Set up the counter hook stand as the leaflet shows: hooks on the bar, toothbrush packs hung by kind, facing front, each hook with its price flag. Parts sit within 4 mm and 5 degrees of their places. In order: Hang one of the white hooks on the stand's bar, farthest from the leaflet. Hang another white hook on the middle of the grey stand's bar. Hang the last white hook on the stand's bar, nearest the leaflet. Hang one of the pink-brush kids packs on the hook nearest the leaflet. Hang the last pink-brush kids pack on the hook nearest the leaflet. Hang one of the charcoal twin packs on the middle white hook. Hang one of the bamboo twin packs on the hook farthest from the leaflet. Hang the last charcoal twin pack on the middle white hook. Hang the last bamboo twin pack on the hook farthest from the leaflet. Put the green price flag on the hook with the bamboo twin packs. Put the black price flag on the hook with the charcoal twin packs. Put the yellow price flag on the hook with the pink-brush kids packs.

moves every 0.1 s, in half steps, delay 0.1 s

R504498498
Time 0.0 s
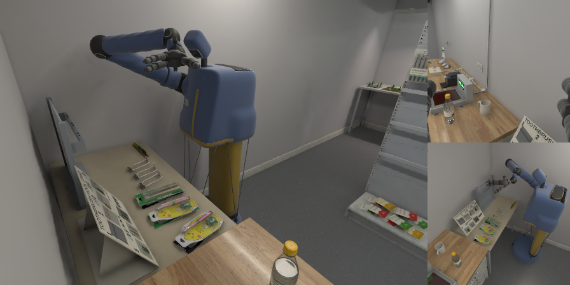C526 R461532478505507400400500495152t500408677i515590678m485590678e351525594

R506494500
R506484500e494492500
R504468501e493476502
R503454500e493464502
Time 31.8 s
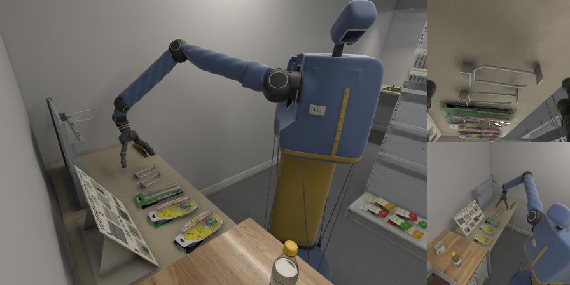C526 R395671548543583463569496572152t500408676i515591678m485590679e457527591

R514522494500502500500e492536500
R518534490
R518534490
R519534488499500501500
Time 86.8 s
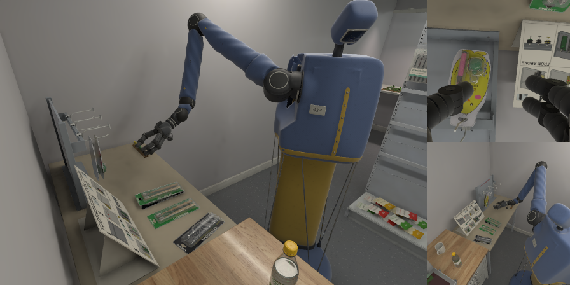C526 R416636513433550446562498421065t500456677i515543678m485543678e483492607

R586506447529496469500
R586510441529496469500
R586514435529494469500e482440379
R584520428527494471500e472456372
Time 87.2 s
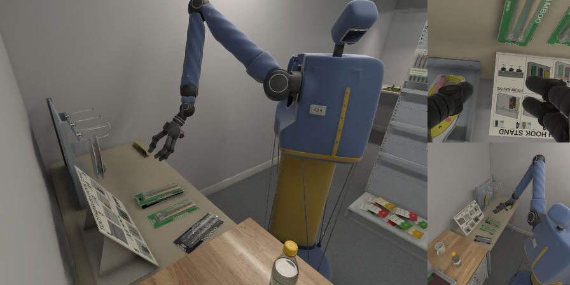C526 R434638503446572457563501423065t500456677i515543678m485543678e484475590

R580524424526496472500e463486388
R576526423525496474500e457506402
R570526423520494475500e455514399
R564528423519494477500
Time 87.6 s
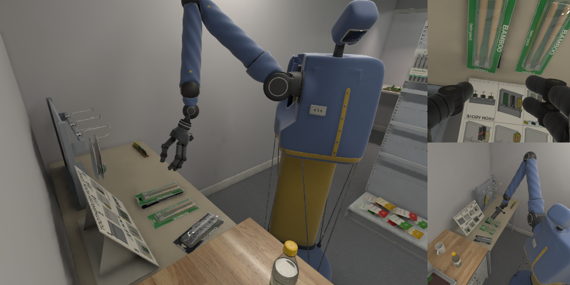C526 R451644488462588470566503425065t500456677i515543678m485543678e478470566

R561530423519494480500
R556532423516496483500
R552532425514496483500e460542405
R549532428512494484500e466540405
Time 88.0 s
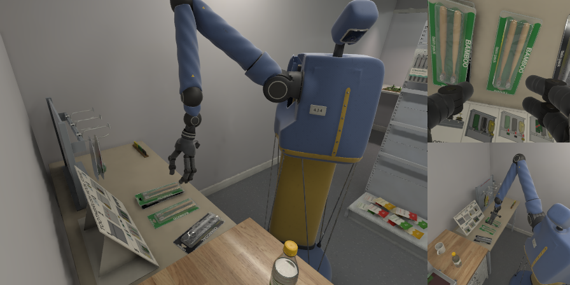C526 R464651472476595482570503428065t500456677i515543678m485543678e469475544

R545532429512494487500e469542408
R542532429510494487500e465558426
R538532431508494488500e453580456
R533530435507496490500e447594475
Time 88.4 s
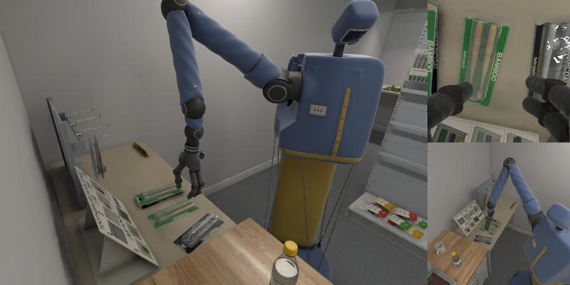C526 R473659457487599490573503431065t500456677i515543678m485543678e463483523

R531530438507496490500e462580459
R532532437507496490500
R533532433505496491500
R529530437504496493500e495540427
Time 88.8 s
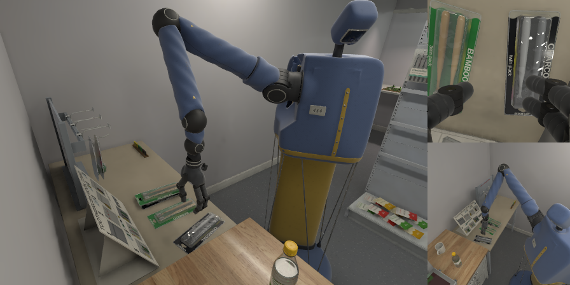C526 R480666443494600496575502434065t500456677i515543678m485543678e456497512

R524526446504496493500e494540442
R517520461503496494500
R513512474501498496500
R508504486
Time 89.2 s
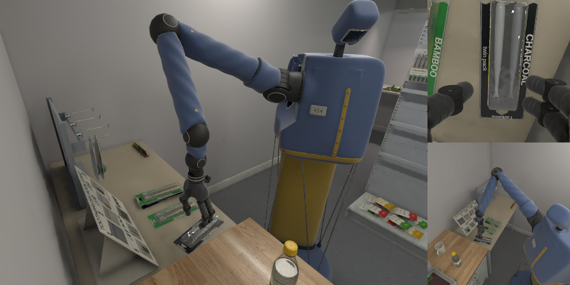C526 R485672431499600500577501436065t500456677i515543678m485543678e457503496

hold
hold
hold
R503512500
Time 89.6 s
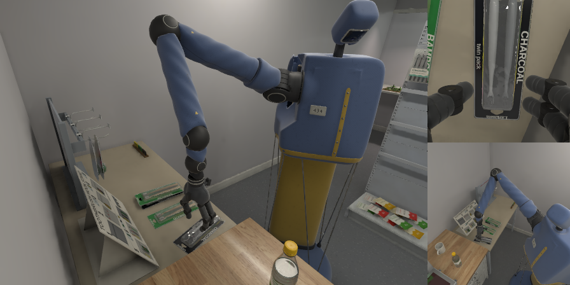C526 R486673429500600500577500436065t500456677i515543678m485543678e457504494

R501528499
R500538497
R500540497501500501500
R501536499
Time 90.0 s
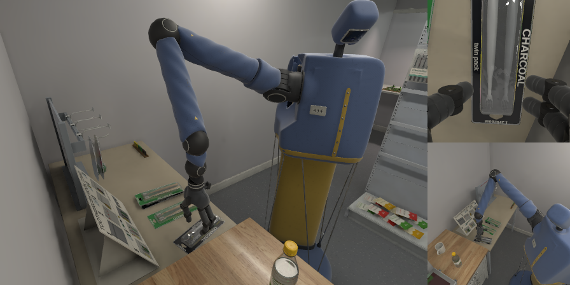C526 R486679429500600500577500436065t500456677i515543678m485543678e456507491

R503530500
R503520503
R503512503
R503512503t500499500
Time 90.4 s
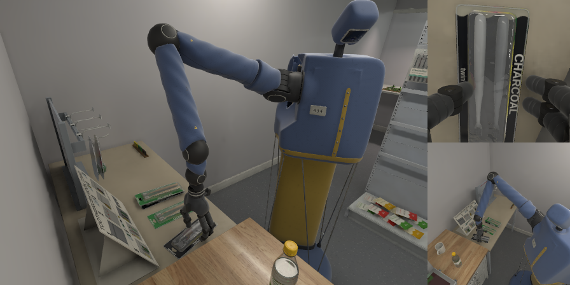C526 R486685428499600501577502436064t500456677i515543678m485543678e457511486

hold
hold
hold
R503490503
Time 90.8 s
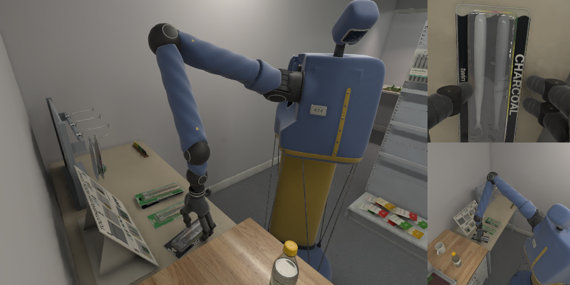C526 R485685428498600502577503436064t500456676i515543678m485543678e457511484

R503470503t500498502
R503452503
R504442501t500500501
R504450501t500501500
